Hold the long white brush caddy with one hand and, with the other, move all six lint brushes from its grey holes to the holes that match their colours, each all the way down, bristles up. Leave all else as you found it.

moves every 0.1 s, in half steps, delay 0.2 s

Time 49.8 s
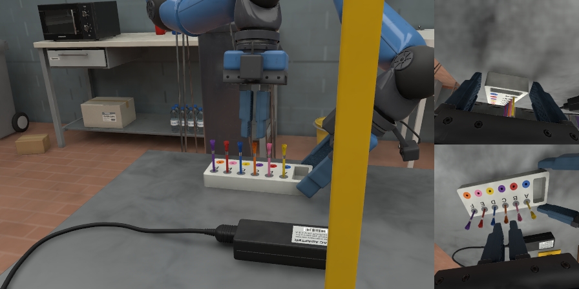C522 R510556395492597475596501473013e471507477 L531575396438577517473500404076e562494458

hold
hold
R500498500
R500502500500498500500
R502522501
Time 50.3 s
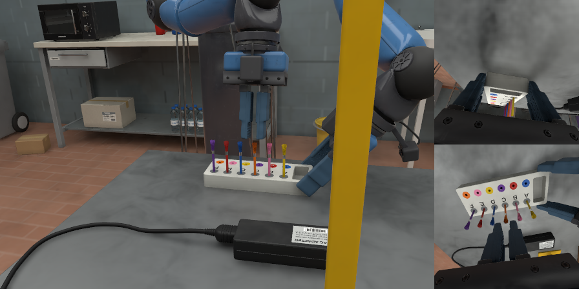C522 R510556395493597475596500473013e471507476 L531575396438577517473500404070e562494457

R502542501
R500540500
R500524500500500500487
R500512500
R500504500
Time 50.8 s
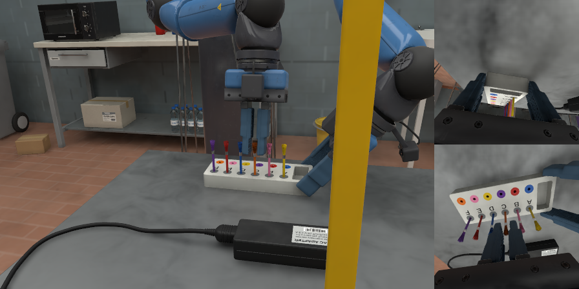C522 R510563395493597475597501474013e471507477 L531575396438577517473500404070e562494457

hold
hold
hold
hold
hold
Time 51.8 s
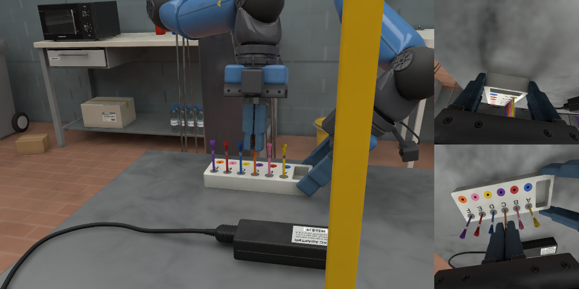C522 R510560395493597475597500474007e471507477 L531575396438577517473500404070e562494457

R477484522
R461494538
R449500549
R449506549
R456508541
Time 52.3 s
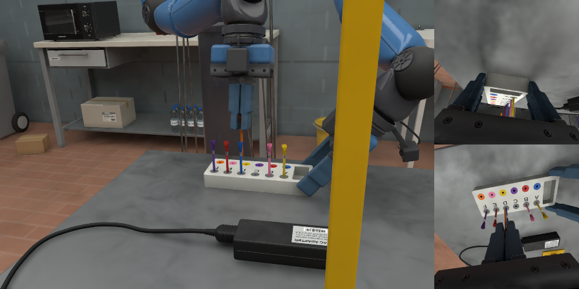C522 R504553401493597475597500474006e467509481 L531575396438577517473500404070e562494458

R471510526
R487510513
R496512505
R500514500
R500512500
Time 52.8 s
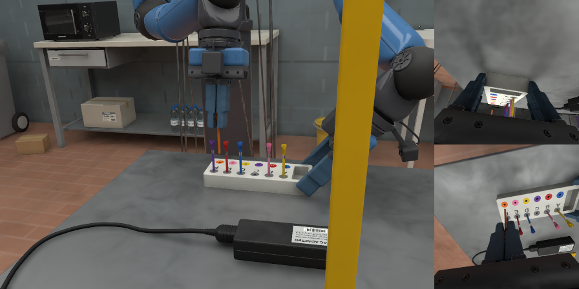C522 R495556409493597475597500474006e460513491 L531575396438577517473500404070e562494458

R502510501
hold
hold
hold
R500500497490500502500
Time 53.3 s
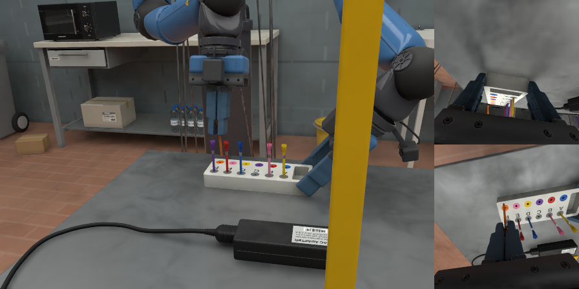C522 R495558409493597475597501474006e459513492 L531575396438577517473500404070e562494457

R499498494481500505500
R498498496478500505500
R498498496479500506500
R500498497486500504500
R498500499493500502500
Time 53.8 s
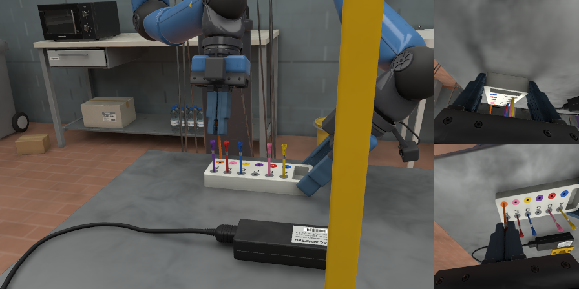C522 R495558408490592463597500474006e458514496 L531575396438577517473500404070e562494457

hold
hold
hold
hold
R502500501
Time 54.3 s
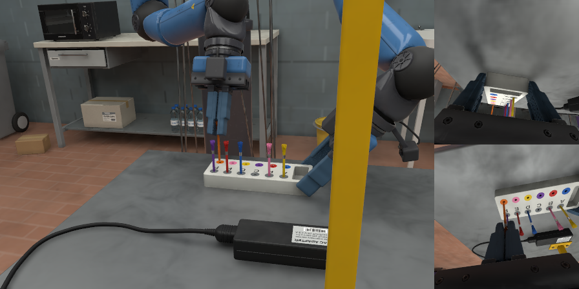C522 R495558408488590458597501474007e457514498 L531575396438577517473500404070e562494457

R502502501
R500506500
R500510500
R500512500
R500512500
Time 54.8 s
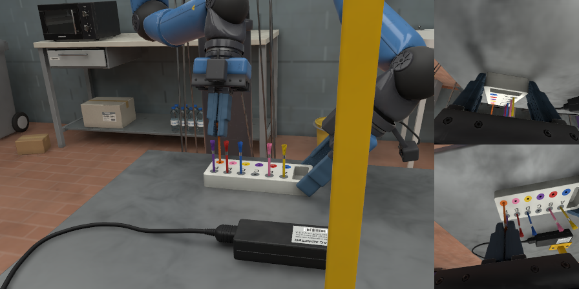C522 R495559408488590458597501474007e457514498 L531575396438577517473500404070e562494457

R500510500
R500510500
R500512500
R499510502500500500510
R499506502500500500507
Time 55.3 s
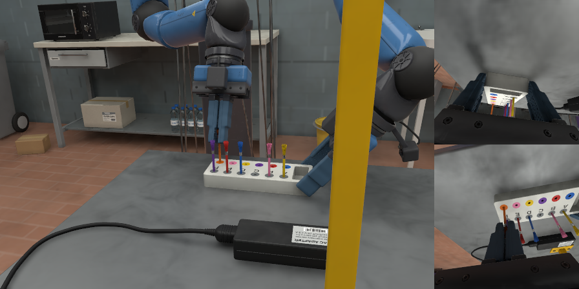C522 R495563408488590458597501474007e457514498 L531575396438577517473500404070e562494458

hold
R500500500
hold
hold
hold
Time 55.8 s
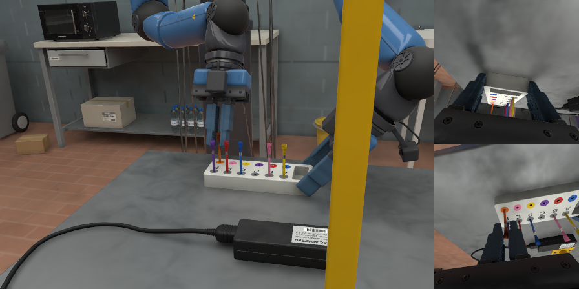C522 R495564408488590459596501474014e457515498 L531575396438577517473500404070e562494457

hold
R500484500
R500466500
R500456500
R501454498501500498500
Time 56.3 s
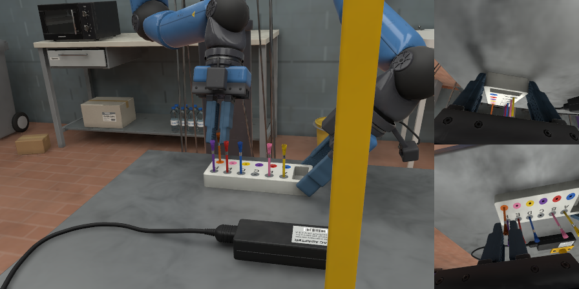C522 R495561408488590458597501474014e457515498 L531575396438577517473500404070e562494458

R497468487507500498500
R493486476514500496500
R491500467521500494500
R489508466522500495500
R493510476515500497500
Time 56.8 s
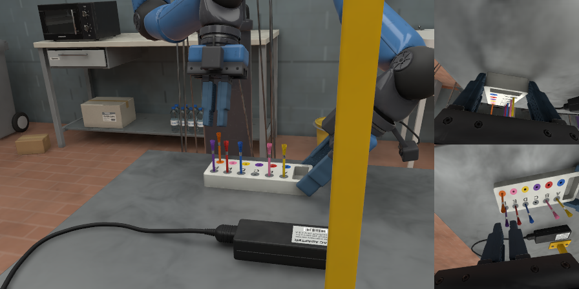C522 R494553405491593465597500474014e459514494 L531575396438577517473500404070e562494458

R497512487507500498500
R498528496
R500542500
R500538503500500500500
R500526500500500500487
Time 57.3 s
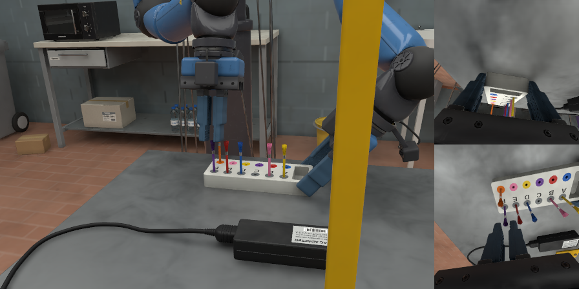C522 R493559400493597475597500474014e461512485 L531575396438577517473500404070e562494457

R500514500
hold
hold
R500500500
hold
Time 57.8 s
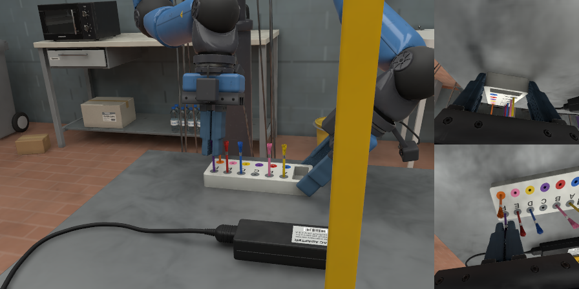C522 R493564400493597475597500474007e461512486 L531575396438577517473500404070e562494458

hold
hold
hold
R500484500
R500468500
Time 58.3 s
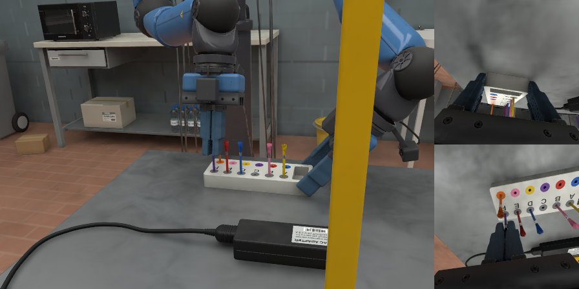C522 R493564400493597475597500474007e461512486 L531575396438577517473500404070e562494457

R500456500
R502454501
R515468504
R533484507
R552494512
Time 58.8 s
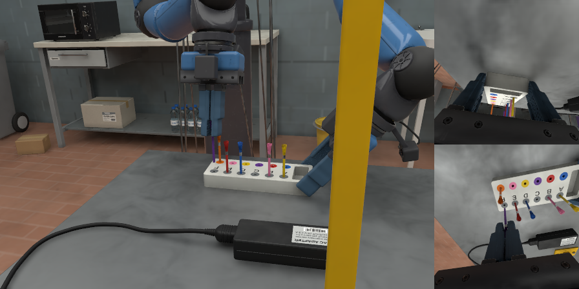C522 R493555400493596474597500474006e461512485 L531575396438577517473500404070e562494457

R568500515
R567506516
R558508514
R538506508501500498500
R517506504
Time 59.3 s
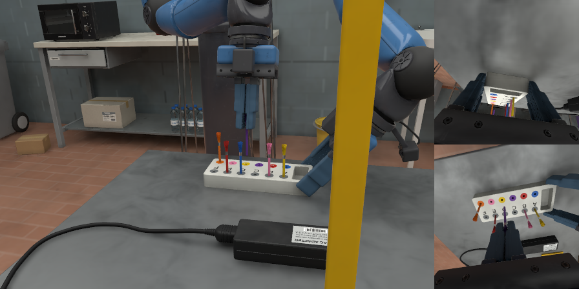C522 R509554404492596475597501474006e467510483 L531575396438577517473500404070e562494458

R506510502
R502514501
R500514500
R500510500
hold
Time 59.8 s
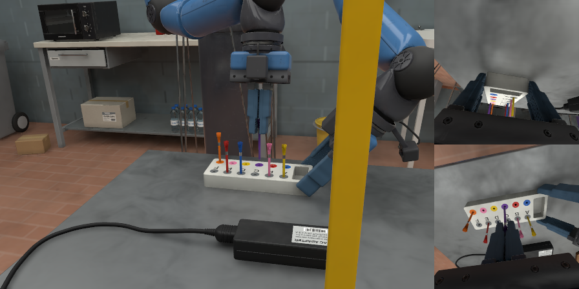C522 R513557404493597475597500474006e469509482 L531575396438577517473500404070e562494458

hold
R500500500
hold
hold
R498498499
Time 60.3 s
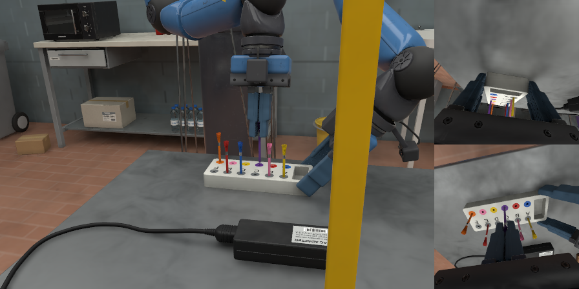C522 R513559404493597475597500474006e469509483 L531575396438577517473500404070e562494457

R498498496499500502500
R498498496
R498498496
R500498497498500499500
R500498500
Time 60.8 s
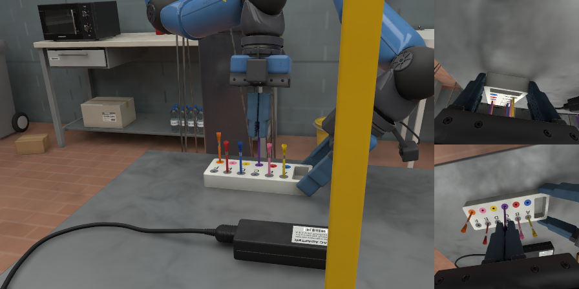C522 R513558404492596475597501474006e469509482 L531575396438577517473500404070e562494458

hold
hold
R500500500
hold
hold
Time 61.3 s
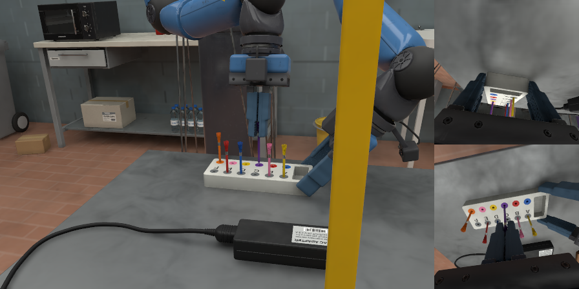C522 R512558403493596474597500474006e469509482 L531575396438577517473500404070e562494457

R500500500
R500502500
R500506500
R500510500
R500510500
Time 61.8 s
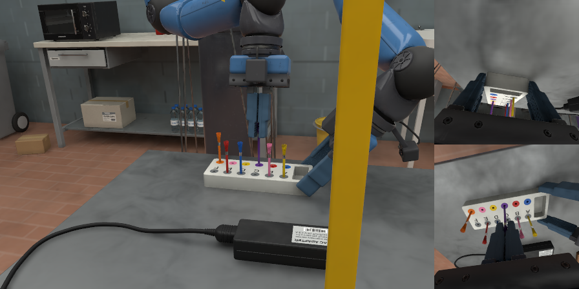C522 R512559403493596474597500474006e469509482 L531575396438577517473500404070e562494458

R500510500
R500512500
R500512500
R500510500
R499510502500500500510
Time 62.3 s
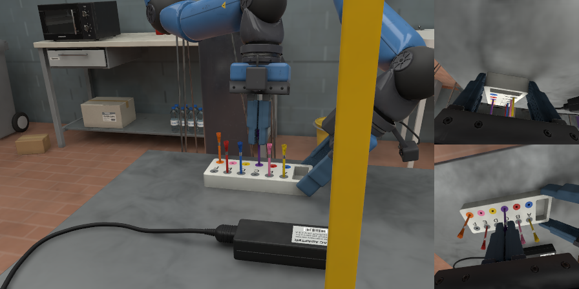C522 R512562403493596474597500474006e469509482 L531575396438577517473500404070e562494458

R499508502500500500507
R500504500
R500502500
hold
hold
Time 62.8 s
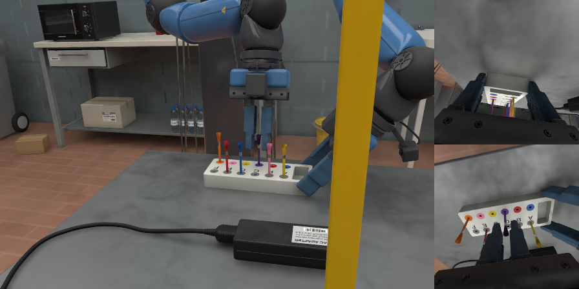C522 R512564403493596474597500474015e469509483 L531575396438577517473500404070e562494458

hold
hold
R500484500
R500468500
R502458501
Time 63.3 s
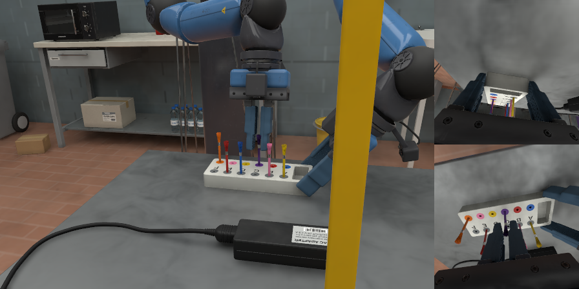C522 R512564403493596474597500474013e469509483 L531575396438577517473500404070e562494458

R501456498
R504468485
R510484472
R513498462502500501500
R516506459
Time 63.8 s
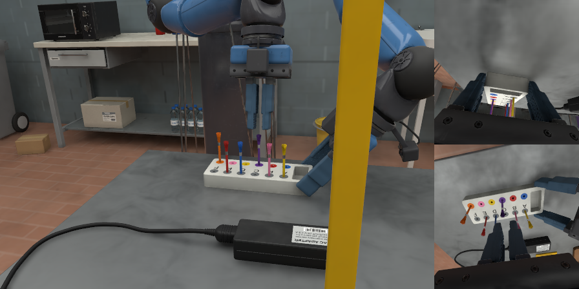C522 R513554401493596474597500474013e470509481 L531575396438577517473500404070e562494457

R511508470
R504512485501500498500
R501528496
R501542498
R500538500
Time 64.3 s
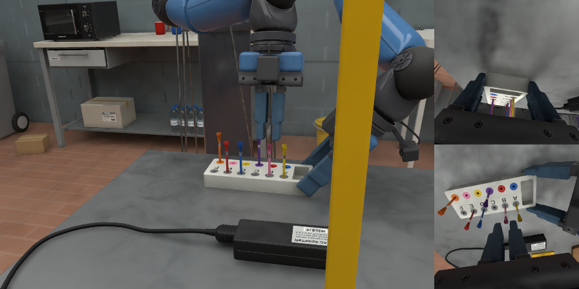C522 R516557393493597475597500474013e474505474 L531575396438577517473500404070e562494458

R500526500500500500487
R500514500
hold
hold
hold
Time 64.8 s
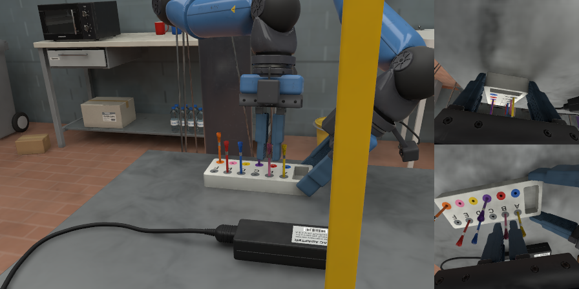C522 R516564393493597476597501474013e474505473 L531575396438577517473500404070e562494458

hold
hold
hold
hold
R500484500
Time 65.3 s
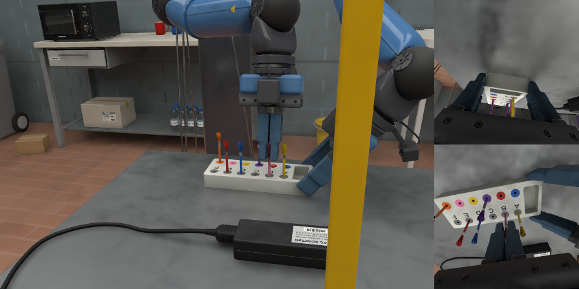C522 R516564393493597476597501474007e474505473 L531575396438577517473500404070e562494458

R500468500
R499456502
R497454503
R488468511
R477484522
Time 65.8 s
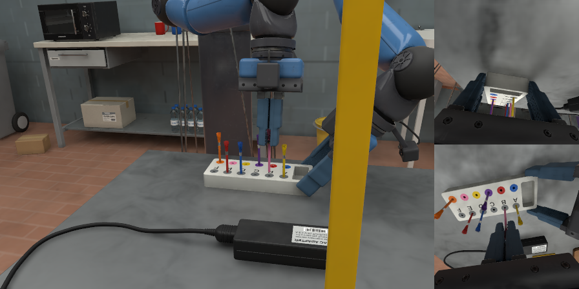C522 R516557394493597475597500474007e474505473 L531575396438577517473500404070e562494457

R461496538
R451500548
R449506549
R457508543
R473508527
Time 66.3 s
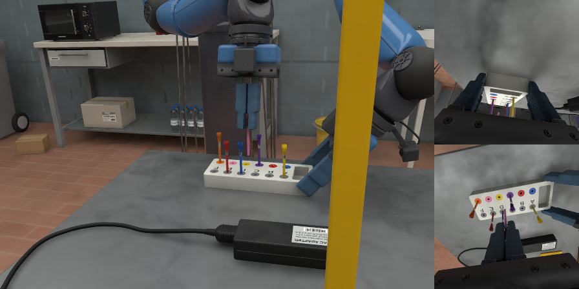C522 R507554403493597475597500474007e468509481 L531575396438577517473500404070e562494457

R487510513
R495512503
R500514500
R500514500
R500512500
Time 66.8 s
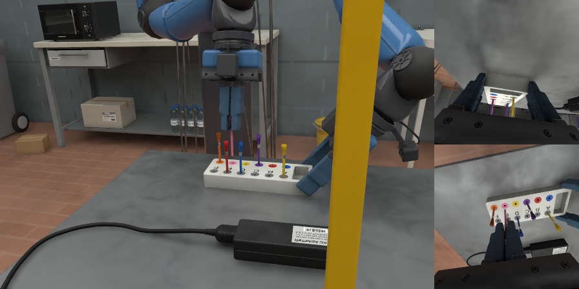C522 R501557408493597476597501474007e463512488 L531575396438577517473500404070e562494458

hold
hold
hold
R502500501504500498500
R500500503510500498500
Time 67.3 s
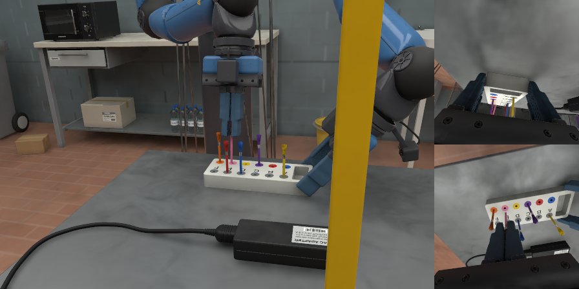C522 R501559408493597476597500474007e462512489 L531575396438577517473500404070e562494457

R500500503514500496500
R502500501513500497500
R500500503507500498500
R500500503504500498500
hold
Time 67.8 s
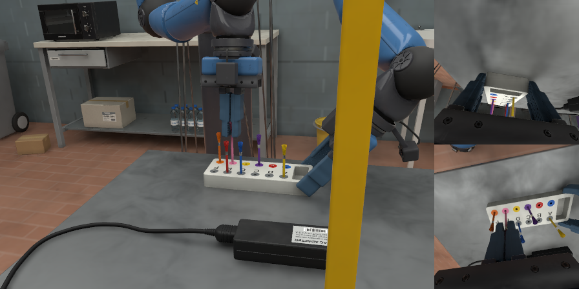C522 R501559408495599485597501474007e464511485 L531575396438577517473500404070e562494458

hold
hold
R500500500
R500504500
R500508500
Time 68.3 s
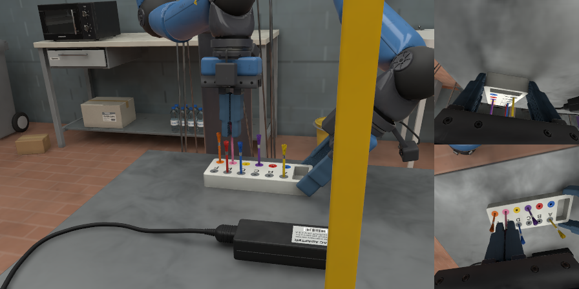C522 R501559408496599486597500474006e464511485 L531575396438577517473500404070e562494458

R500510500
R500510500
R500512500
R500512500
R500510500
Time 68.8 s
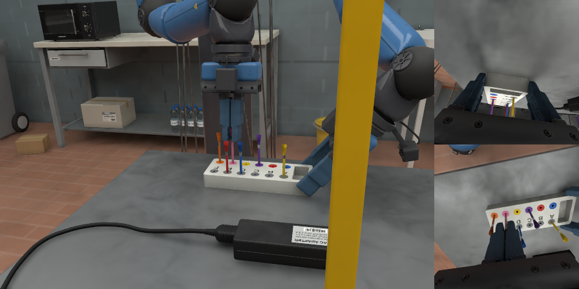C522 R501561408496599486597500474006e463511485 L531575396438577517473500404070e562494458

R500510500
R500508500500500500510
R500506500500500500507
hold
hold
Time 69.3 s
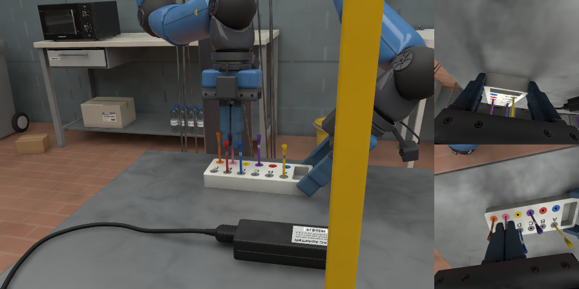C522 R501564408496599486597500474006e463511485 L531575396438577517473500404070e562494458

R500500500
hold
hold
hold
hold
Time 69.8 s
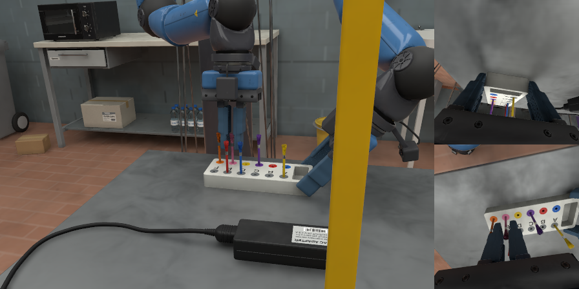C522 R501565408496599486597500474013e463511485 L531575396438577517473500404070e562494458

R500484500
R500466500
R499456502
R498454499499500502500
R497466485496500502500
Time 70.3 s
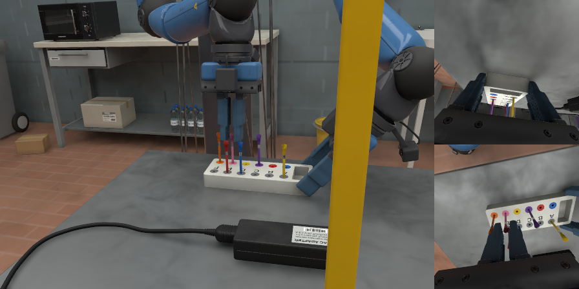C522 R501560408496599486597500474013e463511485 L531575396438577517473500404070e562494457

R493482471490500502500
R489498463489500504500
R489506460489500504500
R491508470490500502500
R496512483
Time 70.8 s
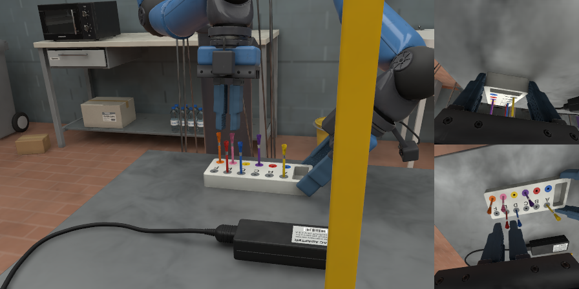C522 R500554402494598479597501474013e464510483 L531575396438577517473500404070e562494458

R498528493497500500500
R498542499
R500538503
R502526501500500500487
R500514500
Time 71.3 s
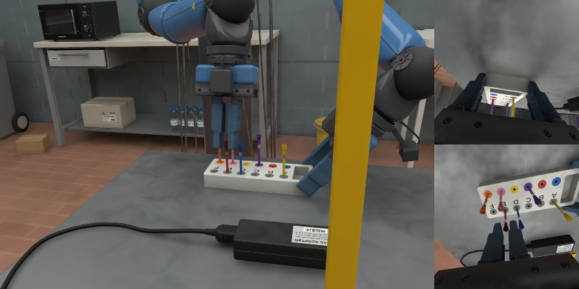C522 R499562398493597475597501474013e464510482 L531575396438577517473500404070e562494457

hold
hold
hold
hold
hold
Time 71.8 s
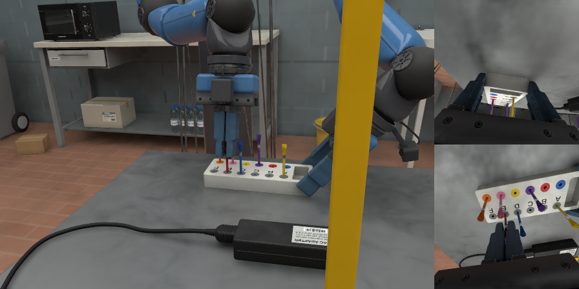C522 R499564398493597475597501474007e464510482 L531575396438577517473500404070e562494457

R502484501
R502468501
R500456500
R502454501
R513468506
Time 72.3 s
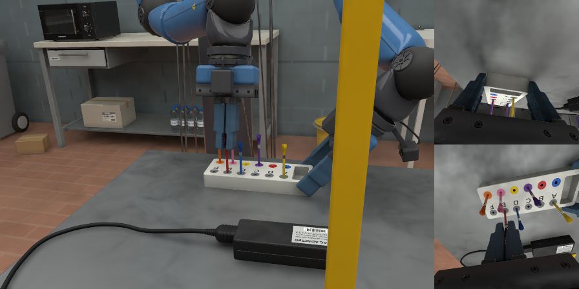C522 R499560398493597475597501474007e464510482 L531575396438577517473500404070e562494458

R531484510
R552494512
R569500510
R569504510
R560508513
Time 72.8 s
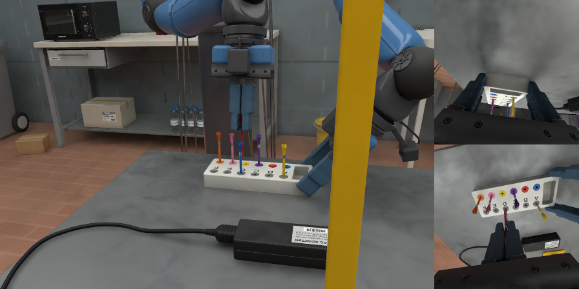C522 R507554400492597475597501474007e467509481 L531575396438577517473500404070e562494457

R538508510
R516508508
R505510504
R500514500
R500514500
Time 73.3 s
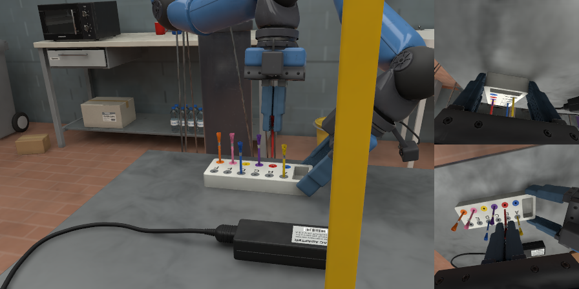C522 R519556403493597475597501474007e473507479 L531575396438577517473500404070e562494458

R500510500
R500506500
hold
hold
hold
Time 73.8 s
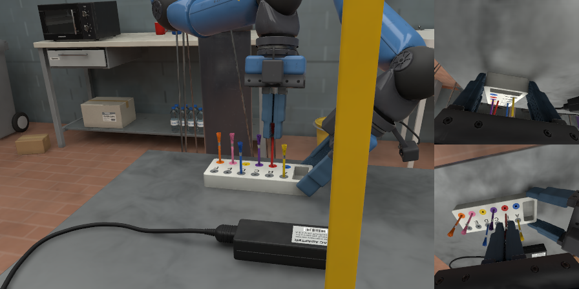C522 R519559403493597475597501474007e473507479 L531575396438577517473500404070e562494458

R500500503507500498500
R502500504515500494500
R502500504518500494500
R502500504517500496500
R500500503511500499500
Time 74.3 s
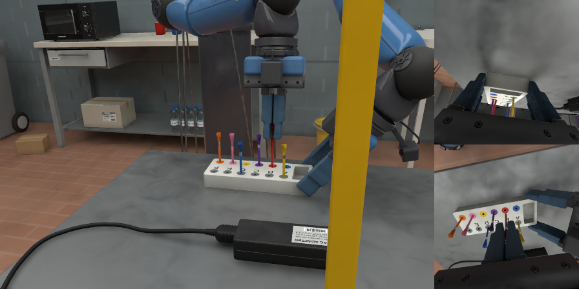C522 R519559403495598482597500474007e473507478 L531575396438577517473500404070e562494458

R500498500506500499500
hold
hold
hold
hold
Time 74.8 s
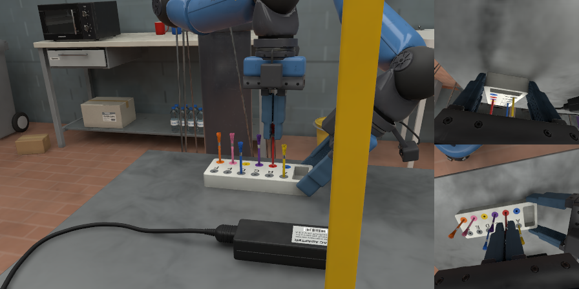C522 R519559404497599490597501474007e474505474 L531575396438577517473500404070e562494457

R500502503
R500506503
R500510500
R500512500
R500510500
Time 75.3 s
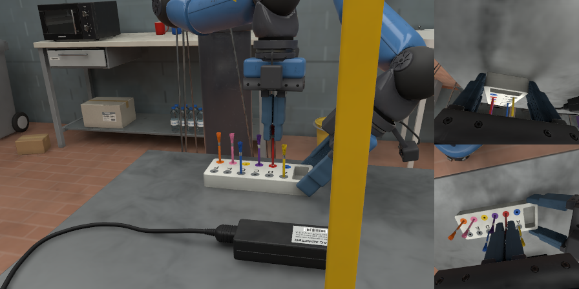C522 R519560404497599490597501474007e474505475 L531575396438577517473500404070e562494458

R499510502
R499510502
R500510500
R500510500500500500510
R500508500500500500507
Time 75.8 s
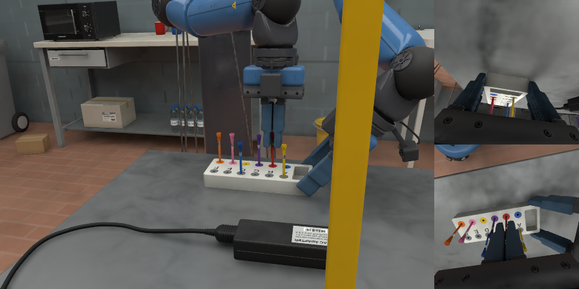C522 R519563404497599490597501474007e474505475 L531575396438577517473500404070e562494458

R500506500
hold
hold
hold
hold
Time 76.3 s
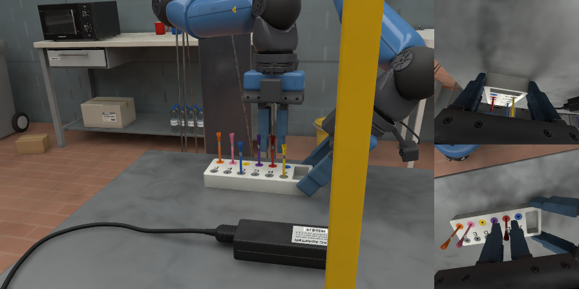C522 R519565404497599490597501474014e474505475 L531575396438577517473500404070e562494458

hold
R500484500
R500466500
R500456500
R500454497
